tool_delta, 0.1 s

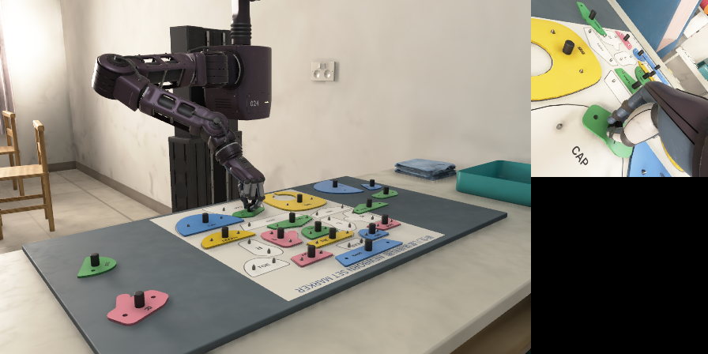R -33 301 996, 0 100 0, 84 0 -55, 6, tips 12 26 105, 20 41 105, 5 48 105, -8 33 52, -18 33 47. Base. Camera 333, 0 23 97, 100 0 0

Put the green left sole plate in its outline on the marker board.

R500500492500500500494t501507498i500501500m500497499r499501499l500501499
